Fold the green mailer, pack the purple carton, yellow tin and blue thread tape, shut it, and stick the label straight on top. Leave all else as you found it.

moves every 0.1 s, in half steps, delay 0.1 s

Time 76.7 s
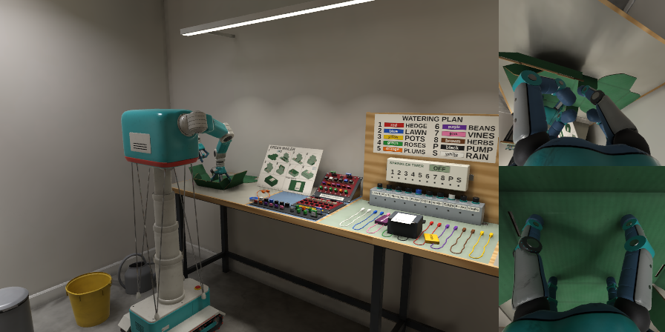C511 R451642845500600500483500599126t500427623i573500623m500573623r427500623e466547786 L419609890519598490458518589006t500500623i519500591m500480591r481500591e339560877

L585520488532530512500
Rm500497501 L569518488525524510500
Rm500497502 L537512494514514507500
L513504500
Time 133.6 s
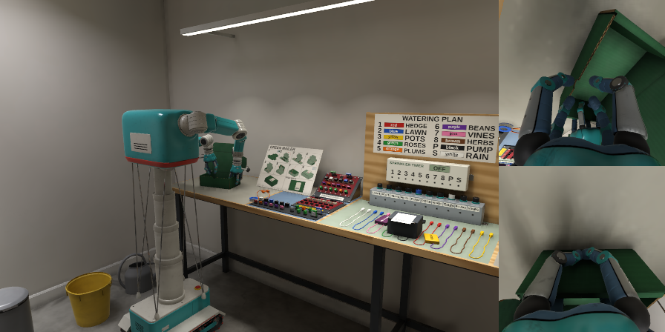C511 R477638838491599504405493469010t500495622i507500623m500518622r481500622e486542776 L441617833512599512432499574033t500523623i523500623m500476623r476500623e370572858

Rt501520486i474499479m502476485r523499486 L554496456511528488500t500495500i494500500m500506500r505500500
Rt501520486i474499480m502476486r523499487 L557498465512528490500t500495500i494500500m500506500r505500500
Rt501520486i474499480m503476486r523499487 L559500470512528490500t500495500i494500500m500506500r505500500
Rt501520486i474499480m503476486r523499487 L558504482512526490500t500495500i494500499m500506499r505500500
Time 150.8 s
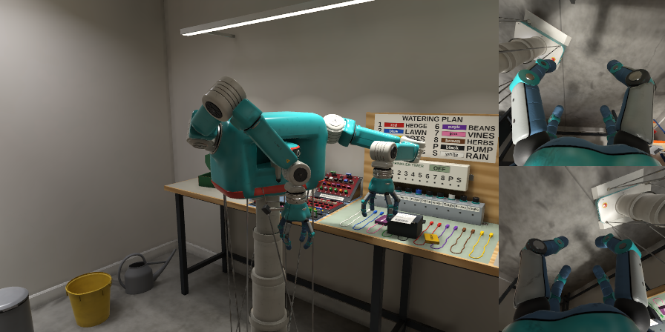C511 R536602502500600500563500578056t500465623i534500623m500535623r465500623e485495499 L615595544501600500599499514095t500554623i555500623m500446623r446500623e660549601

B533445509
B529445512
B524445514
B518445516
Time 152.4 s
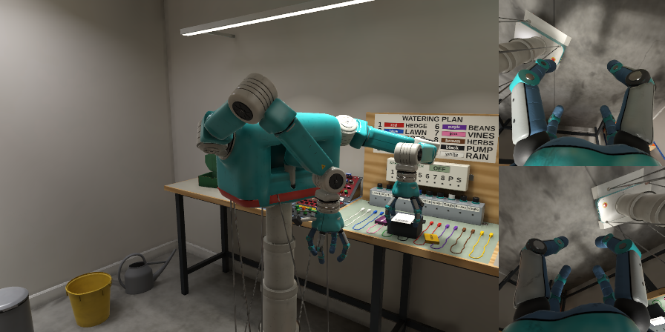C511 R557602481500600500553500585056t500465623i534500623m500535623r465500623e505495471 L630595532501600500597499526095t500554623i555500623m500446623r446500623e669549590

R500498503500498500500 B527457590
L501498502 B529460594
B531463599
R501498502 B532465603
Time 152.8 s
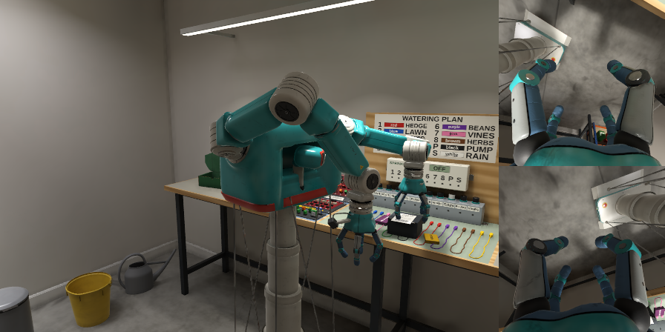C511 R578602480500600500536500593056t500465623i534500623m500535623r465500623e528495460 L640595544501600500590499543095t500554623i555500623m500446623r446500623e668549607

L498498501500498500500 B534468605
R501496502 B536472606
R503498500 B537475609
L503498500 B537478613
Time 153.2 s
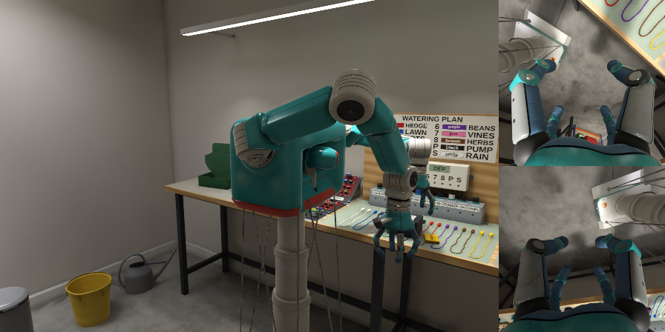C511 R604601483500600500514500599056t500465623i534500623m500535623r465500623e559495452 L650595559501600500577499563095t500554623i555500623m500446623r446500623e663549627

B537481614
B536485611
B534488610
R501498502 B533492610
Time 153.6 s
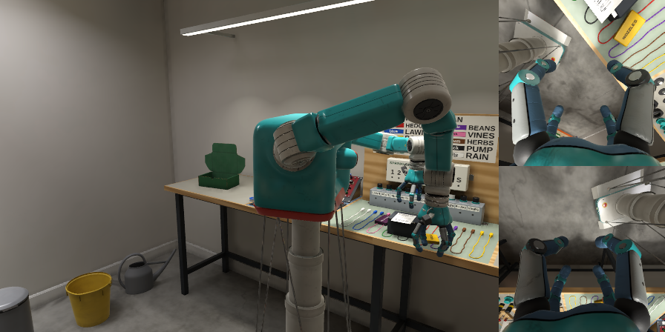C511 R633602492500600500488500599056t500465623i534500623m500535623r465500623e597495451 L659595577500600501559499581095t500554623i555500623m500446623r446500623e653548646

B533496609
L500498503 B531499606
B530503598
B530506587
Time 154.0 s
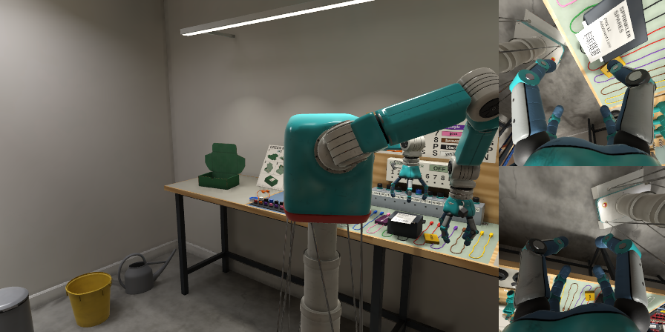C511 R659602510500600500462500592056t500465623i534500623m500535623r465500623e634495460 L660595599500600501535499594095t500554623i555500623m500446623r446500623e637548663

L500498500 B530510573
B529512559
B527514544
L500498497500502500500 B524516533
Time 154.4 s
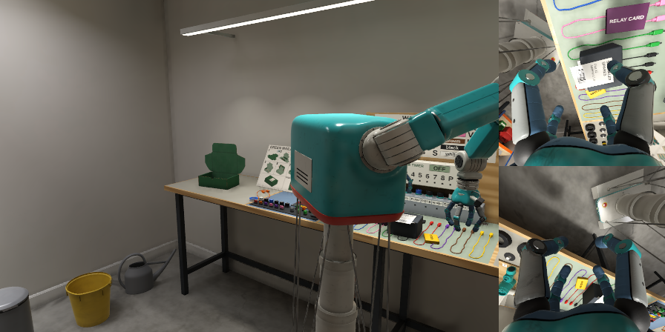C511 R677602533500600500439500579056t500465623i534500623m500535623r465500623e668495480 L655595619500600501509499600095t500554623i555500623m500446623r446500623e614548676

R497498497 B522518529
R499498498 L500498500 B520519524
R500498500500502500500 B518521519
B515522513
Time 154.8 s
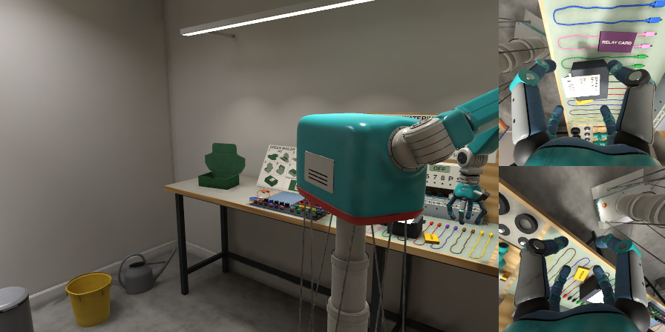C511 R687602548500600500428500569056t500465623i534500623m500535623r465500623e687495495 L653595630500600501495499600095t500554623i555500623m500446623r446500623e603549680

B512523507
B508524500
B505526494
L497496497 B503526492
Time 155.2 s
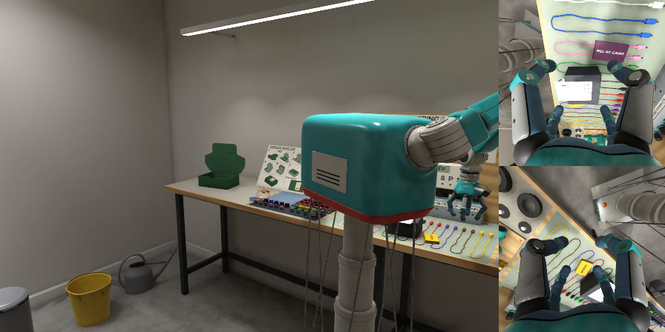C511 R692602556499600500424500564056t500465623i534500623m500535623r465500623e696495505 L652595635500600500488500599095t500554623i555500623m500446623r446500623e598549682

hold
hold
hold
hold
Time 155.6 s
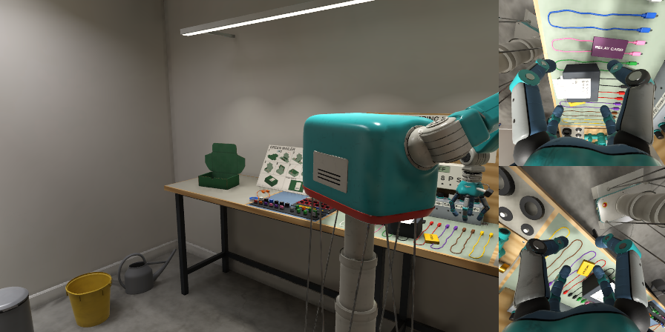C511 R693602555499600500425500566056t500465623i534500623m500535623r465500623e697495504 L655595635500600501490499599095t500554623i555500623m500446623r446500623e601549683

hold
hold
hold
hold
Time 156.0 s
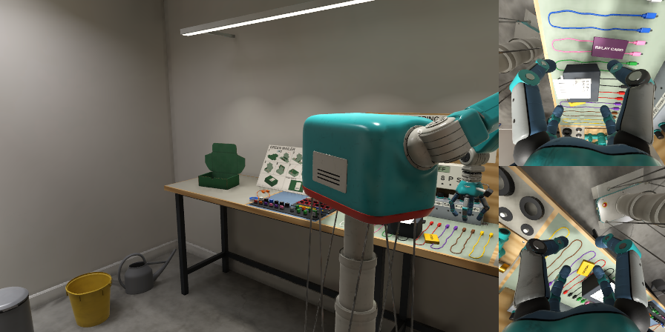C511 R693602555500600500425500566056t500465623i534500623m500535623r465500623e697495504 L655595635500600501490499599095t500554623i555500623m500446623r446500623e601549683

hold
R496516541500486500500t500495500i506500500m500506500r495500500 L508532528500504500500t500499500i499500500m500501500r501500500 B500500500
R494534582500472500500t500486500i514500500m500514500r486500500 L520566554500508500500
R494542600499468498500t500485500i516500500m500516500r485500500e489568576 L526580570499508498500
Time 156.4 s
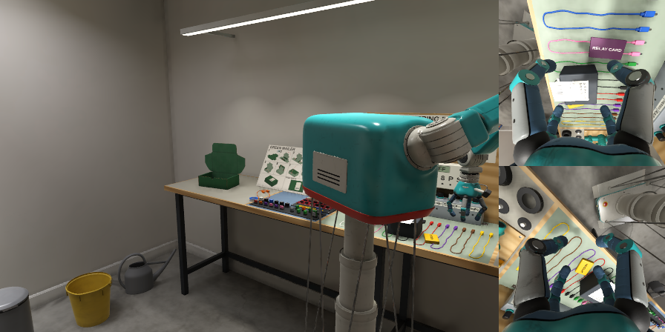C511 R693604560499600500420500561062t500462623i537500623m500537623r463500623e697498506 L657600638499600501492499600094t500554623i555500623m500446623r446500623e601549683

R491540600500468497500m500511500e480568578 L522578568499508498500
R486538594502468499500e475572572 L515574564500508497500
R489540594502468499500e468578570 L518574558500508497500
R494542597502468499500e461586568 L514564538
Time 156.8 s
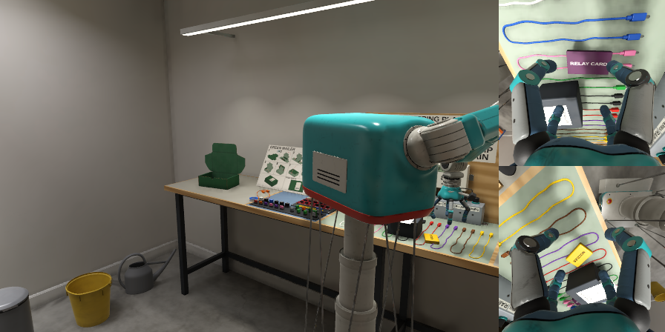C511 R690614582500600500408500539088t500449623i551500623m500550623r450500623e693513523 L661618654500600500498500600093t500553623i554500623m500446623r446500623e596554683

R496542593502470499500r499500500e450586564 L506548513
R494540555502482499500e463572540 L499536498
R497538515e484552512 L498526494
R503536497e496540498 L500514494
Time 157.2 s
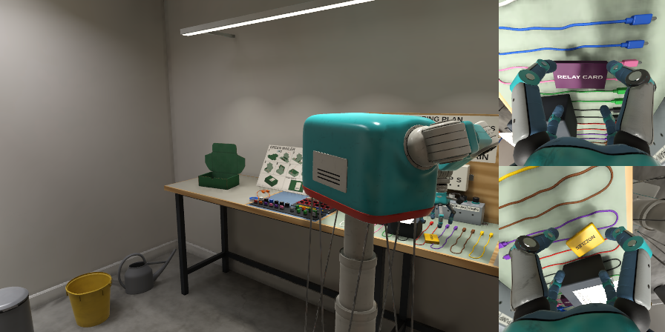C511 R689624598500600500403500523088t500449623i551500623m500551623r449500623e684531535 L662629657500600500499500600093t500553623i554500623m500446623r446500623e595559681

R503530497e497532497
R500516500
L497496500
hold
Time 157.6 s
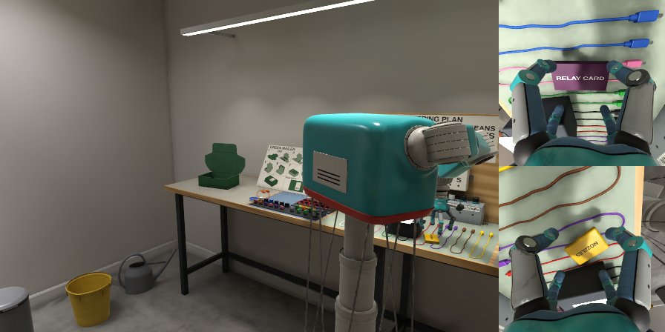C511 R689629598500600500403500523088t500449623i551500623m500551623r449500623e683538535 L662630657500600500499500600093t500553623i554500623m500446623r446500623e596560680

R499498498
hold
hold
hold
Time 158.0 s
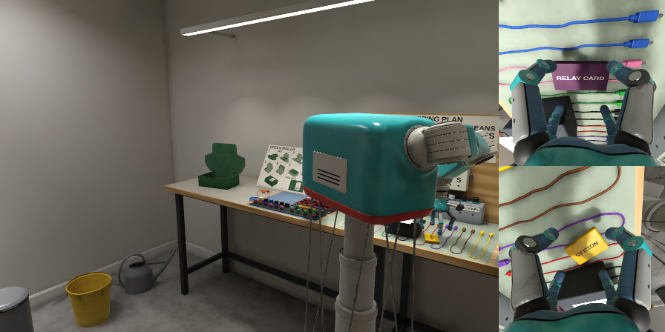C511 R689629598500600500403500523088t500449623i551500623m500551623r449500623e683538535 L662630657500600500499500600093t500553623i554500623m500446623r446500623e595560680

R499498498500498500500e505518490
Re508528485
R499498498e507528486
R497502500e502530487 L499502498
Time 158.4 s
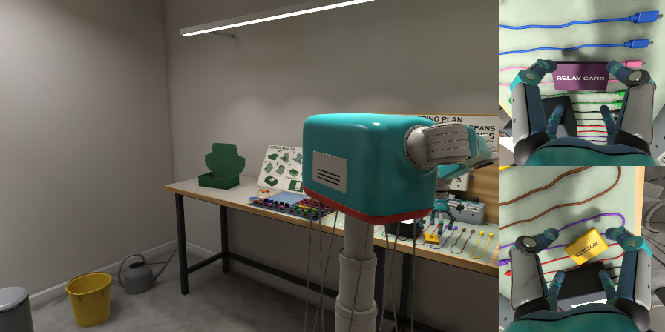C511 R689629598500600500403500522088t500449623i551500623m500551623r449500623e684541533 L662630657500600500499500600093t500553623i554500623m500446623r446500623e595560680

R497520500500502500500e492538494 L495520497
R496538498e484540503 L493538495
R496542498 L496542495
R500538500 L499538498
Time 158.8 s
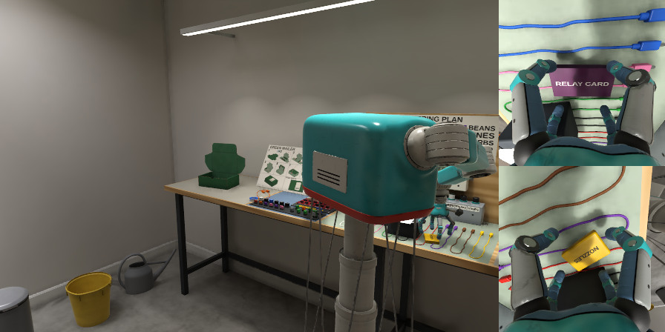C511 R689635598499600500403500524088t500449623i551500623m500551623r449500623e683549532 L661636656500600500499500600093t500553623i554500623m500446623r446500623e595562679

R500528500 L500528500500498500500
R497518500 L497518500
L497508500
R500500500
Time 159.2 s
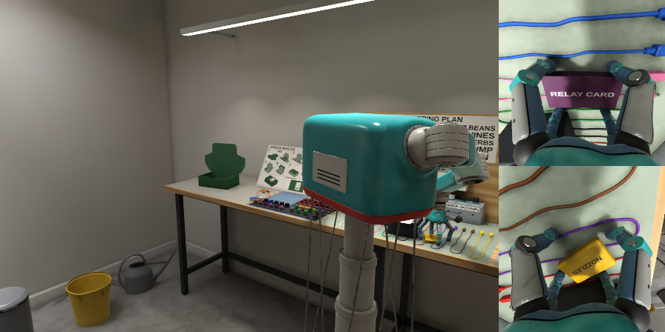C511 R689641598499600500403500523088t500449623i551500623m500551623r449500623e679554533 L661642656500600500499500600093t500553623i554500623m500446623r446500623e596566677

R500498500
hold
Rt500505500i496500500m500495500r504500500 L499500498t500496500i494500500m500505500r505500500
R500496500 L497496500
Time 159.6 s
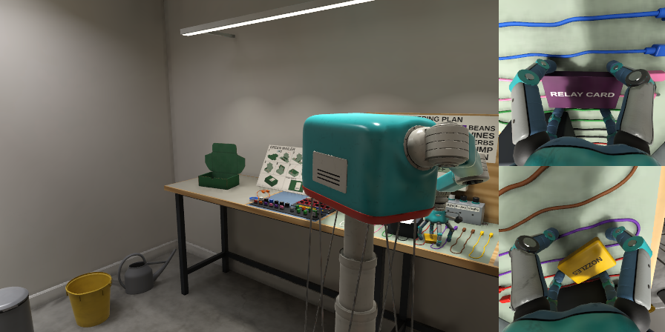C511 R689641598500600500403500523088t500449623i551500623m500551623r449500623e679554533 L661642656499600500499500600093t500553623i554500623m500447623r446500623e596566677

Ri496500500r504500500 L499494498m500505500r505500500
Rt500502500i495500500m500495500r505500500 L500494500t500498500i494500500m500505500r505500500
Rt500502500i495500500m500495500r505500500 Lt500498500i494500500m500505500r505500500
Rt500504500i495500500m500495500r505500500 Lt500498500i499500500m500505500r505500500
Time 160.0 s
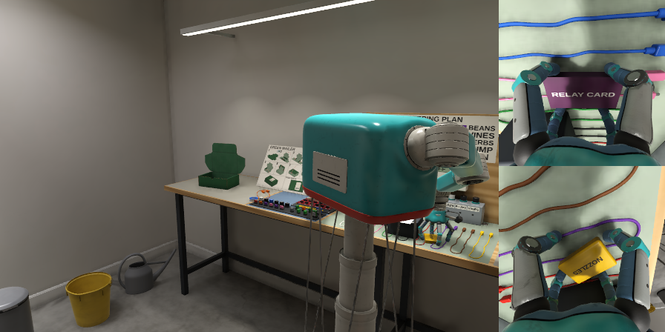C511 R689641598500600500403500523078t500454623i546500623m500545623r454500623e679554533 L661642656500600500499500600083t500549623i548500623m500452623r452500623e596566677

Rt500505500i495500500m500495500r505500500 L499494498t500497500m500499500r501500500
Rt500505500i500500499m500500499r500500499 L499488498t500499500i495500500m500504500r504500500
R497498500t500505500m500501500 L497478500t500494500i487500499m500512499r511500499
Rt500505500 L498464501t500489499i480500497m500519497r518500497
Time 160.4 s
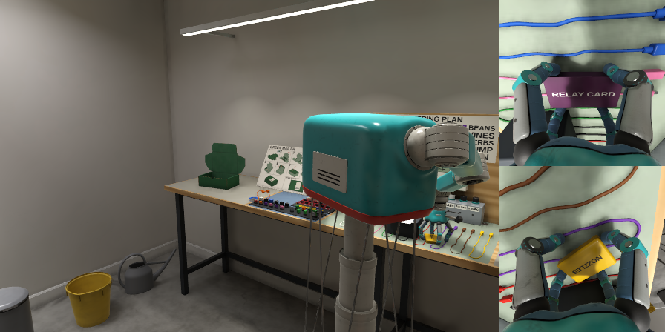C511 R689641598500600500403500523070t500460623i544500623m500543623r456500623e679554533 L661640656500600500499500600082t500548623i547500623m500453623r454500623e596565677

Rt500505500 L498450501t500488499i480500497m500519497r518500497
Rt500505500i500500501r500500501 L499434498
Rt500506500 L496424498r516500498
Rt500506500 L499418498
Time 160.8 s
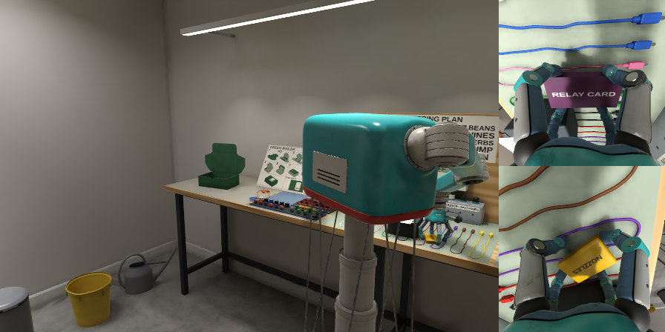C511 R689641598500600500403500523064t500466623i545500623m500544623r455500623e679554533 L661628656500600500499500600078t500547623i545500623m500455623r456500623e595561680

R499496498t500506500 L495422488500502500500
R499490498t500506500 L488434455500506500500
R499478498t500506500 L480450425501510502500
R499464498t500506500 L484456411500514500500
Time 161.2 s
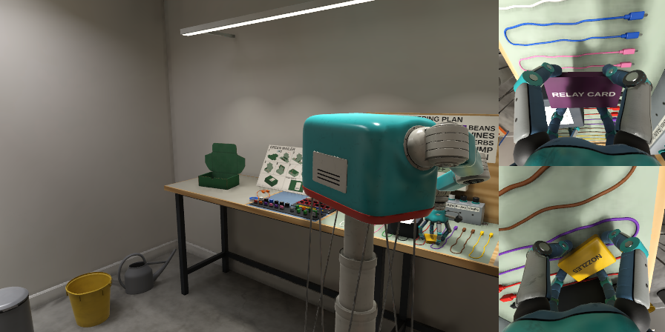C511 R689640598500600500403500523057t500474623i545500624m500544623r455500624e679554533 L660613650500600500501500600078t500547623i545500623m500455623r456500623e595554683

R499450498t500506500 L490462408500514500500
R497434500t500506500 L497466408500516500500
R497424500t500506500 L504472407498518501500
R499420498t500506500 L515476408498518501500
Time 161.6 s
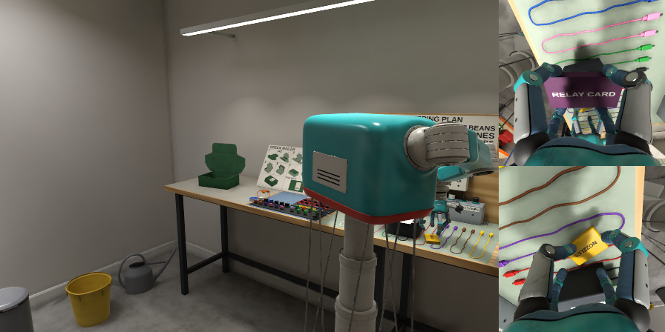C511 R689628598500600500403500523049t500481623i545500624m500544623r455500624e685547531 L659606629500600500513500599078t500547623i545500623m500456623r456500623e604556679

R498426486500502500500t500506500 L525482410500520500500e580508452
R500446445500506500500t500506500 L540490415500524500500
R503468408500508500500t500506500 L553496423500524500500
R502478392498508501500t500506500 L566500433500524500500
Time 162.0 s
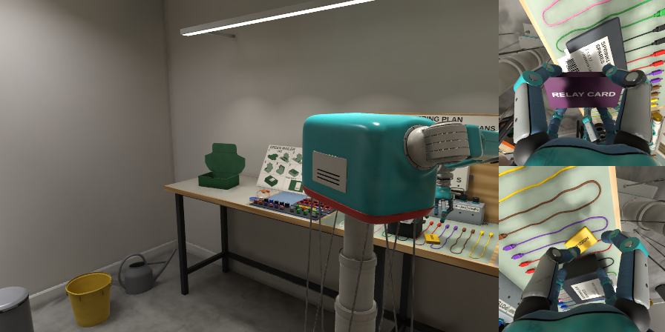C511 R689615590501600500403500526042t500489624i545500624m500544623r455500624e693536524 L666603610500600500529500596078t500547623i545500623m500456623r456500623e621558669

R501478391498508501500t500506500 L565502447500522500500m501517498
R499478395498508501500t500506500e537464405 L536500474499514498500m501517498
R499476395498508501500t500504497i494500499m500493499r506500499e528464407 L508498493m501517498
R499476395498508501500t500501500i499500500m500499500r501500500e523468407 Lm501517498
